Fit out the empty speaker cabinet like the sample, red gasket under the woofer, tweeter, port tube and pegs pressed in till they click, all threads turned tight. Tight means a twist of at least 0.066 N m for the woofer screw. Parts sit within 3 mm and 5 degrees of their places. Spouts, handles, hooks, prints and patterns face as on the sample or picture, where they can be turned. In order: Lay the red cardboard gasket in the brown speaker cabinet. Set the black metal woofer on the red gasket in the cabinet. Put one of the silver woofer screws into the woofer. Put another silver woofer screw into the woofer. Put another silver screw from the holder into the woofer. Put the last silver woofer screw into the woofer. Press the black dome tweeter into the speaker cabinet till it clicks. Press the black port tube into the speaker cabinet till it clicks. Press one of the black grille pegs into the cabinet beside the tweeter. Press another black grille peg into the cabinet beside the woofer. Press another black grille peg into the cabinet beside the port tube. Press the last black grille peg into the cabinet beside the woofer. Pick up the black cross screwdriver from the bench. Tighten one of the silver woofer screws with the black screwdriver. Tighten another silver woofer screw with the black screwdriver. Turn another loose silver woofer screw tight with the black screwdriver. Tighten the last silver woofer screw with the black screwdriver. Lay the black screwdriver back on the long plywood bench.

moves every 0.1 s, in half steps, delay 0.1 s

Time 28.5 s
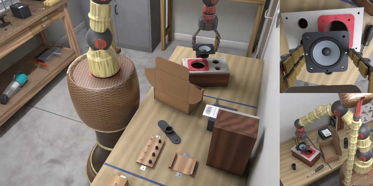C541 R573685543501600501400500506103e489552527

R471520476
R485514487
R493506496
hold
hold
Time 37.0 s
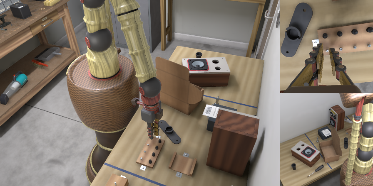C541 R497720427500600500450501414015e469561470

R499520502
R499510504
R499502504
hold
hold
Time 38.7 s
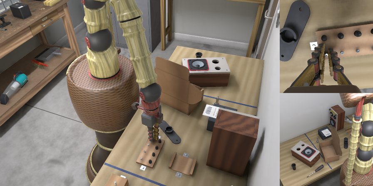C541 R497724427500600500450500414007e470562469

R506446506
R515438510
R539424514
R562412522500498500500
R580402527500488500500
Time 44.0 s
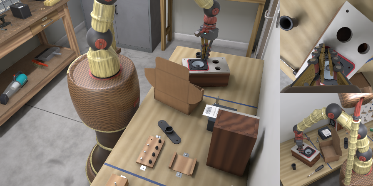C541 R579700548500600500555500417007e502561532

R497502501
hold
hold
R497502498500536500500
R498502496500574500500
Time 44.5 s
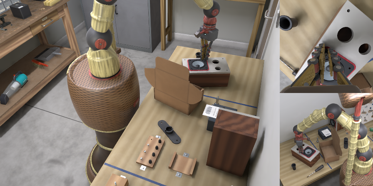C541 R579700548500600500553500415007e502562532

R499502494500590500500
R496502495500584500510
R498502496500554500507
hold
hold
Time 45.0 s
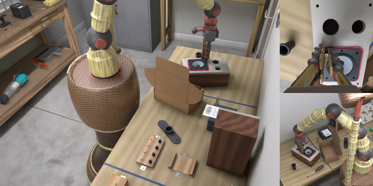C541 R580700547499600500493500400007e502562532

hold
hold
hold
R496500499
hold
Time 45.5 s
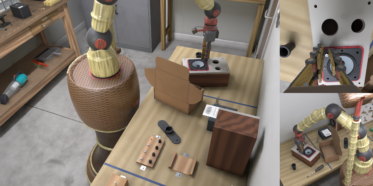C541 R580701547499600500493500400014e503562532

hold
R496480499
R497462498
R497454491
R494458477
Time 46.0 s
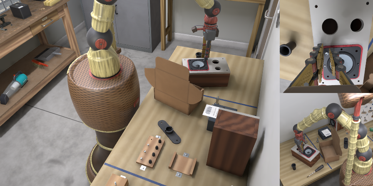C541 R580696547500600500493500400014e499559531

R490460450500502500500
R486458423
R481452396500500500500
R481446381
R481444374500498500500
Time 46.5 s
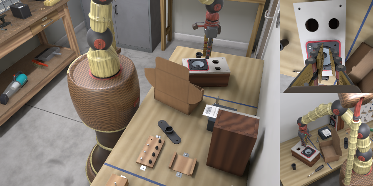C541 R577685528500600501493501400014e491552521

R479444373
R478446372497498501500
R478446372
R477448373497498501500
R476448378
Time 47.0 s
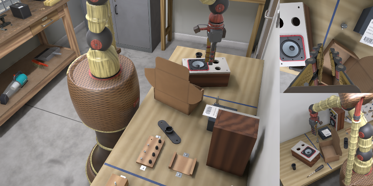C541 R572671494500600501494501400014e482547509

R474456388499498502500
R474462398
R473470407
R467474413497498501500
R459482417
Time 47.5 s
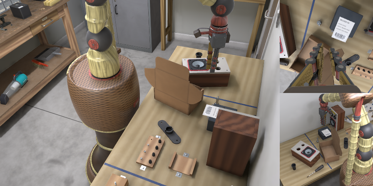C541 R565661467500600501495501400014e477546502

R455488419
R448500424
R440512431
R435524439499498502500
R429534448
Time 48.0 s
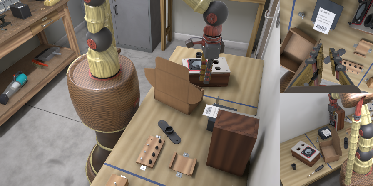C541 R552662447500600501496501400014e472545496

R417550451
R408562455498498499500
R401574458
R399582461
R399588464499498502500
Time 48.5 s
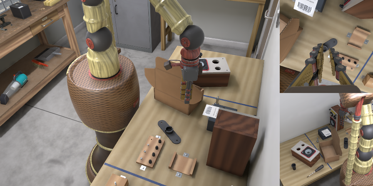C541 R529678434501600501498501400014e467547490

R400590466
R403592469499498502500e501524448
R405590470e501528441
R412586470497498501500e501534441
R421580474e497538443
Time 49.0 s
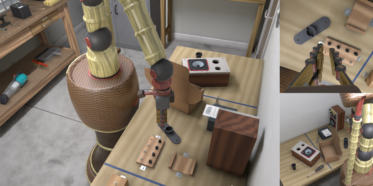C541 R503703424500600501499501400014e466554476

R438566480e500534450
R454552486499500502500
R471536490
R484522494
R493508500
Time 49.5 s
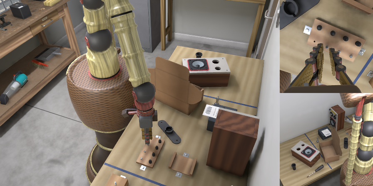C541 R490718419500600501500501400014e465560467

hold
hold
hold
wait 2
R499498504
R501498506
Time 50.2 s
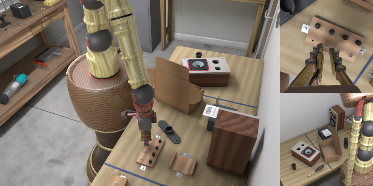C541 R490719419500600500500500400014e465560466

hold
hold
hold
R499504502
R499512502
R498518503
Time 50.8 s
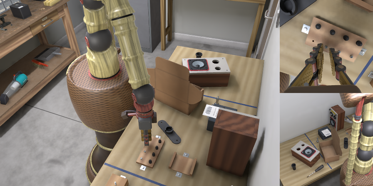C541 R490720419500600500500500400014e466561466

R499516502
R499512502
R499506502
hold
hold
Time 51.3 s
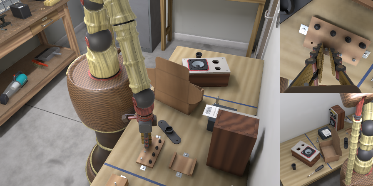C541 R490725419500600500500500400014e467564463

R499496502498500499486
hold
hold
hold
hold
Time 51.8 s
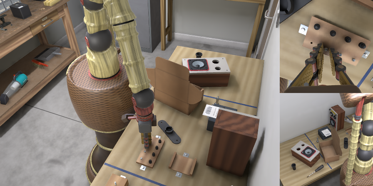C541 R490724419500600500500500400012e467563464

hold
hold
hold
hold
hold
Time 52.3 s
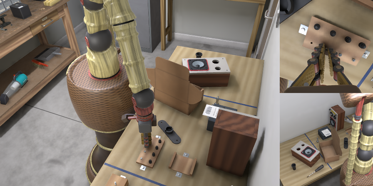C541 R490724419500600500500500400007e467563464

R499480504
R499460504
R502446511
R505438521
R514422541
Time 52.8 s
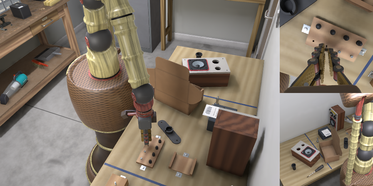C541 R490716420500600499500499400007e464557471

R520408559
R526394573
R529388579
R531384579
R532384577504502501500
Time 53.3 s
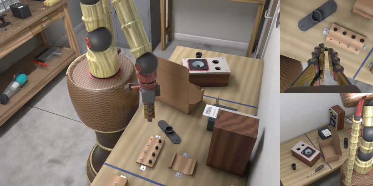C541 R497690437500600498500498400007e454543498

R535384577
R536386575
R539390579
R542394581503500499500
R544404582
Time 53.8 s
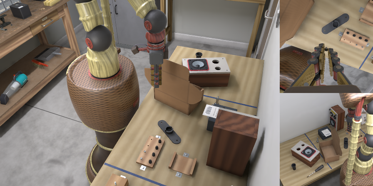C541 R507661458500600499499499400007e438537518

R545416581503502499500
R544436578
R545456576
R545474576
R547488577
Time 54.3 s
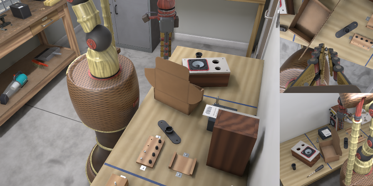C541 R519644480500600499498499400007e431536521

R546502579
R545514581
R545528581
R545540583501502498500
R550558591
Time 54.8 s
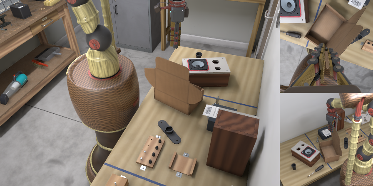C541 R531647501500600499498499400007e439536518

R552570598
R553582601
R551588597
R547592594
R544594589
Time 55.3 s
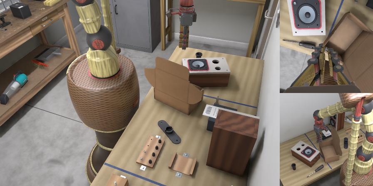C541 R546668527499600499497499400007e463540521

R539592582
R535586574
R526572558
R519558544
R510540528
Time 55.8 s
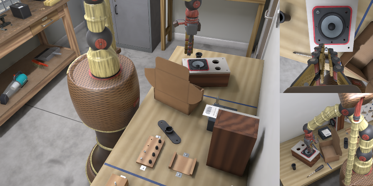C541 R555690546499600499497499400007e482549530

R504524515
R501510506
hold
hold
hold
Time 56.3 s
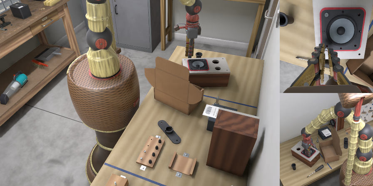C541 R557695549500600500497500400007e485551531

hold
hold
R497498498
hold
R497496498
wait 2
R498504496
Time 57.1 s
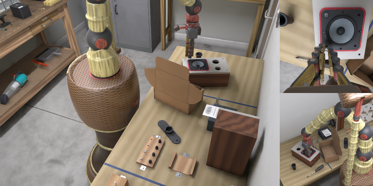C541 R557695549500600500497500400007e485551531

R498510496
R497510498
R498508499
R497508498
R497508498
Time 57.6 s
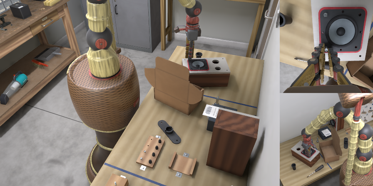C541 R557698549500600500497500400007e487553531

R496508499
R497506501
R498502499
hold
hold
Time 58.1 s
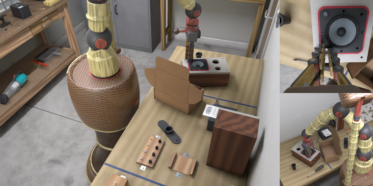C541 R557700548500600500497500400007e488553531

R499502502500538500500
R498502503500574500500
R499502504500590500500
R501502503500584500510
R499502502501554498507
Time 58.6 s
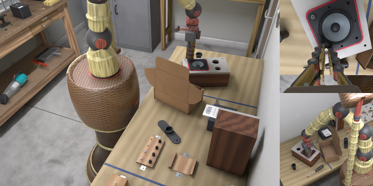C541 R557700549499600500449500414007e489554532

hold
R498500499500504500500
hold
hold
hold
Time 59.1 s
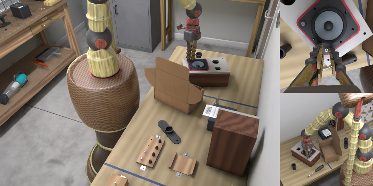C541 R557701549499600500436500423014e489554532

hold
R496496499
hold
R496498499
hold
hold
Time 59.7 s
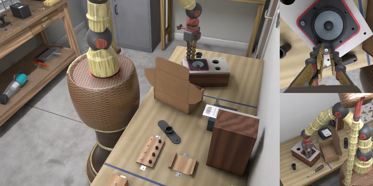C541 R557700550500600500436500423014e489554532

hold
R498478499
R497460498
R492448490
R486442478
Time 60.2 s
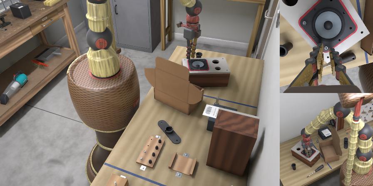C541 R556694549500600500436500423014e484551530

R477430456
R465420433
R455412417500502500500
R448408409
R447406407
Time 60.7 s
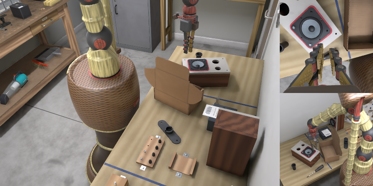C541 R547673531501600501435501424014e463541521

R447408407499502502500
R447414407
R447420407496502502500
R448432412496502502500
R453444420498502503500
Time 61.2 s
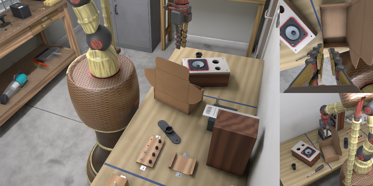C541 R534652507501600501434501425014e440536518

R455456424498502503500
R456466422
R453478420497502501500
R452486417
R454500418499502502500
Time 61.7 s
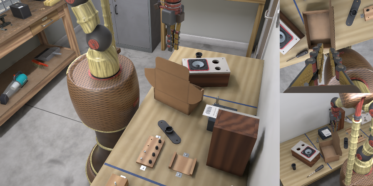C541 R522644487501600501433501426014e431536521

R456512418
R458526419
R458536419
R456550418497502501500
R455562412
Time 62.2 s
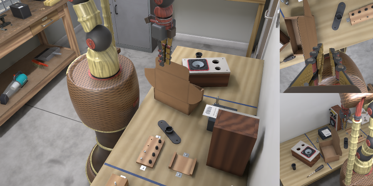C541 R511652465501600501432501427014e436536520

R454576407497502501500
R455586402499502502500
R455596405499502502500
R458600409497502501500
R461602414
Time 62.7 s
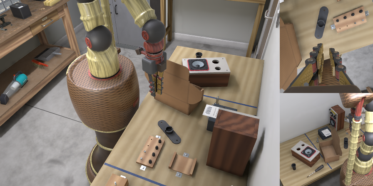C541 R501676440500600502431502428014e450540503

R463602415497502501500
R465606416
R467608420497502501500
R470602427
R473592436
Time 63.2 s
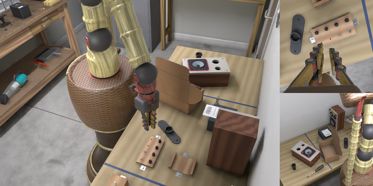C541 R492704418500600502429502429014e461553475

R477578451
R484562463496500499500
R490542479
R495526489
R498510496
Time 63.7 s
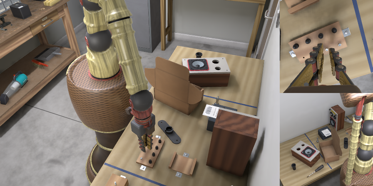C541 R488719409500600501429501429014e464563462

hold
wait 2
R499498502
R501498503
R502498504
hold
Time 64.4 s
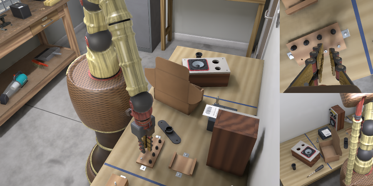C541 R488719409500600500429500429014e464563462

hold
hold
R498506503
R498514503
R499518504
R501518503
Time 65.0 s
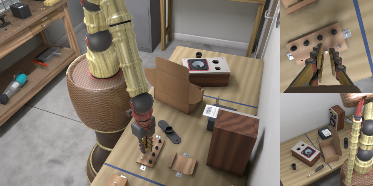C541 R489722409500600500429500429014e465565460

R499512502
R499506502
hold
hold
R499496502500500500486
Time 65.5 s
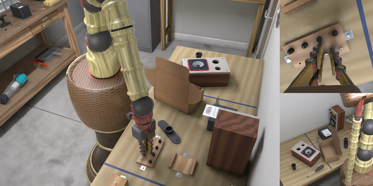C541 R489725409500600500429500429014e466566459

hold
hold
hold
hold
hold
hold
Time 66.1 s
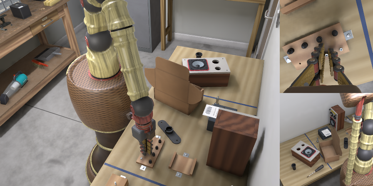C541 R489725409500600500429500429008e466566459

hold
hold
hold
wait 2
R499496504
hold
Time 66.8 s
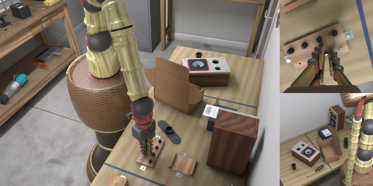C541 R489725409500600500429500429007e466566459

hold
hold
R498478503
R501462503
R506456506
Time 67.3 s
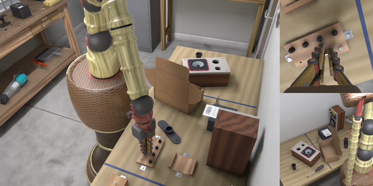C541 R489721409500600500429500429007e465564461

R514460514
R538458523
R563456535499500502500
R587452546499502502500
R602446552
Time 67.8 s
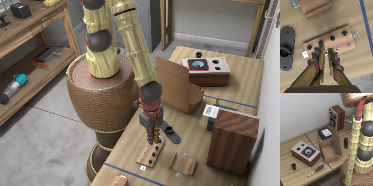C541 R502710416499600499429499430007e468558471

R610446552501504498500
R615448548502506497500
R617450545502506497500
R619452541501506498500
R621456538501506498500
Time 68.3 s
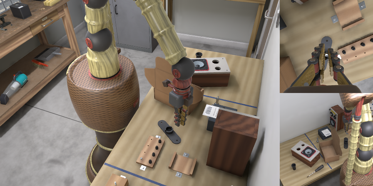C541 R533697429499600499426499433007e478555481

R623458539
R624464542501504498500
R622470548499506497500
R612480566499506497500
R597486585499506497500
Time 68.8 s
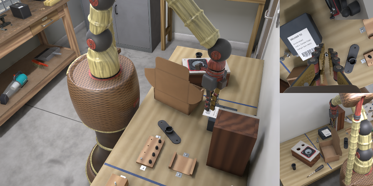C541 R565689442499600499423499437007e492558486

R570496607501506498500
R546504622
R526508630502504497500
R513508634502506497500
R505508633501506498500
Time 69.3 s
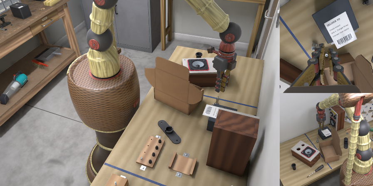C541 R578690474500600499420499440007e497558500

R500510633503506499500
R497508633503506499500
R494508631
R495506622503502499500
R494506609503502499500
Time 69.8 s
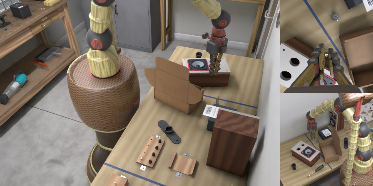C541 R578693509500600499417499444007e497557515

R493506589
R495506569
R497506544
R498506525
R496502509
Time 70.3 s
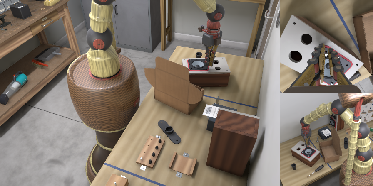C541 R578695526500600500417500444007e498558522

R496498502
hold
hold
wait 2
R496496495
hold
